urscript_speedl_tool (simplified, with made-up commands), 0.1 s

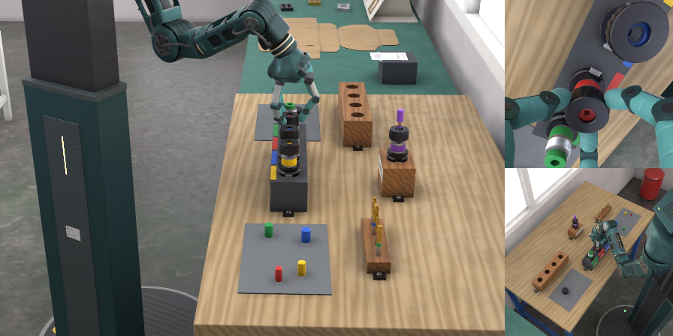R 78 709 1792, -1 100 0, -100 -1 8, 37, tips 0 -28 151, 22 13 151, -23 13 151. Base. Camera 849, 0 42 91, 100 1 0

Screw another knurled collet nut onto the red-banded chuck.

speedl(in_tool([0.002, -0.004, -0.001, 0.00, 0.07, 0.40]), a=5)
rq_move(216)
set_thumb([0.000, -0.071, 0.031])
set_index([0.090, 0.050, 0.050])
set_middle([-0.100, 0.060, 0.050])
set_base([0.000, 0.000, 0.00])
